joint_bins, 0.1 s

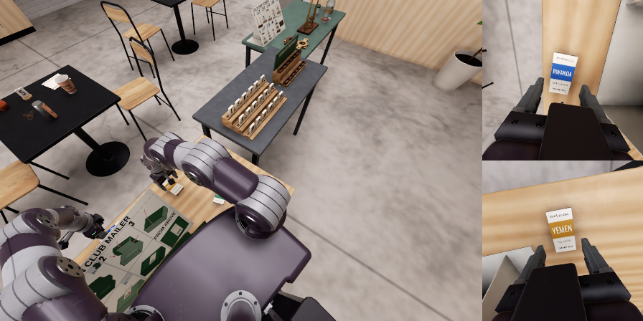R joints -12 76 27 42 0 36 0, 535 -85 857, -1 -1 -100, 21 -98 0, 72. L joints 7 78 15 56 0 30 -92, 539 249 861, 1 0 -100, -100 -9 0, 72. Torso joints 890. Base. Camera -7 -47 1751, 36 -37 -86, -71 -71 0

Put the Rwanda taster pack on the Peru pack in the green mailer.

128 140 122 119 128 131 128 196 128 137 126 121 128 129 128 195 128 128 128 128
